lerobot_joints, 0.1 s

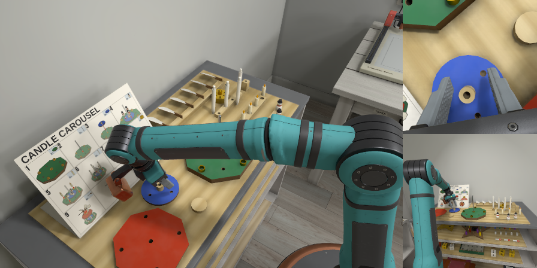R joints -11 12 98 -18 89 -43, 697 58 69, -23 -36 -90, -85 53 0, 46. Base. Camera 323 521 834, 34 -63 -70, -88 -48 0
{"j1.pos": -11.4, "j2.pos": 11.7, "j3.pos": 97.5, "j4.pos": -18.0, "j5.pos": 88.7, "j6.pos": -43.1, "grip.pos": 42, "forward.pos": 0.0, "left.pos": 0.0, "turn_left.pos": 0.0}

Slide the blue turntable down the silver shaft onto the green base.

{"j1.pos": -12.8, "j2.pos": 12.2, "j3.pos": 96.6, "j4.pos": -20.5, "j5.pos": 86.4, "j6.pos": -51.1, "grip.pos": 42, "forward.pos": 0.0, "left.pos": 0.0, "turn_left.pos": 0.0}
